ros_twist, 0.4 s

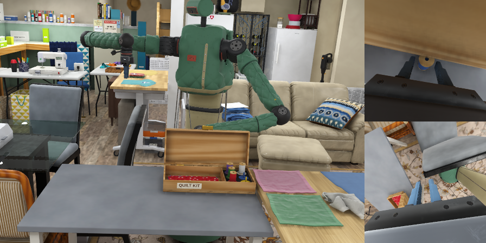R 556 -338 473, 0 0 -100, -98 -21 0, 20. L 706 182 37, 68 22 -70, 31 -95 0, 52. Base. Camera 2553 593 836, -92 -26 -28, -29 96 5

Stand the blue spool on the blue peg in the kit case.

right_twist: {linear: {x: 0.000, y: 0.000, z: 0.000}, angular: {x: 0.00, y: 0.00, z: 0.00}}
right_gripper: {position: 0.020}
left_twist: {linear: {x: 0.016, y: 0.005, z: -0.001}, angular: {x: 0.00, y: 0.00, z: 0.00}}
left_gripper: {position: 0.052}
cmd_vel: {linear: {x: 0.000, y: 0.000}, angular: {z: 0.000}}
